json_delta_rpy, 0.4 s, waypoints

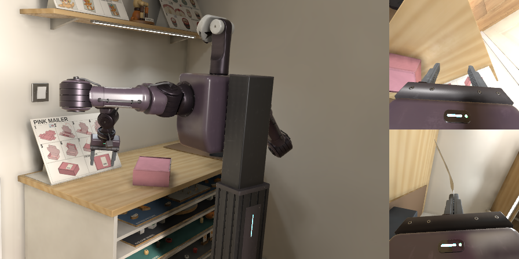R 560 -482 181, 91 42 4, -19 33 93, 0. L 401 280 134, 34 -9 -94, 41 91 7, 70. Base. Camera -984 1019 569, 74 -65 -18, -65 -76 7

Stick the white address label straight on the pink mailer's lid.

{"right": {"position": {"x": -0.3, "y": -0.5, "z": 0.0}}, "left": {"position": {"x": -0.4, "y": -0.9, "z": 0.4}, "rotation": {"roll": -0.1, "pitch": 0.0, "yaw": 0.0}}, "base": {"forward": -29.8, "left": 119.5, "turn_left": -0.4}}
